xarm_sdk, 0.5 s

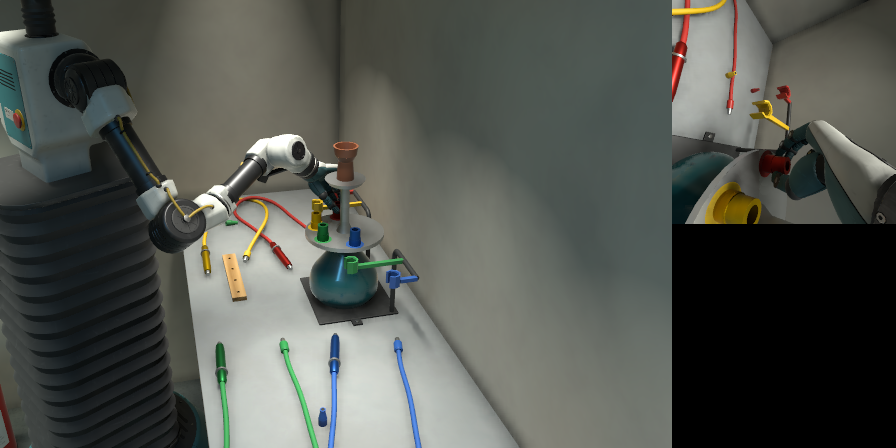R 481 -420 221, 28 -46 -84, 86 52 0, 19, tips 15 30 124, 24 65 125, 7 64 125, -10 40 66, -22 39 59. Base. Camera -596 -1495 922, 63 63 -44, 71 -70 1
arm.set_servo_cartesian([480.7, -419.8, 221.4, -180.0, 32.7, 121.0])
arm.set_gripper_position(172)
arm.move_thumb(14.8, 30.0, 124.3)
arm.move_index(23.6, 64.8, 125.3)
arm.move_middle(6.5, 64.2, 125.1)
arm.move_ring(-9.7, 39.9, 65.6)
arm.move_little(-21.5, 38.7, 59.1)
base.move(0.0, 0.0, 0.0)

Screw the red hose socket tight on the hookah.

arm.set_servo_cartesian([484.0, -420.3, 220.7, -179.7, 32.9, 71.5])
arm.set_gripper_position(21)
arm.move_thumb(17.3, 49.9, 117.4)
arm.move_index(22.1, 52.8, 121.7)
arm.move_middle(5.9, 53.2, 120.7)
arm.move_ring(-9.6, 40.0, 60.4)
arm.move_little(-20.8, 39.7, 54.6)
base.move(0.1, 0.0, 0.0)
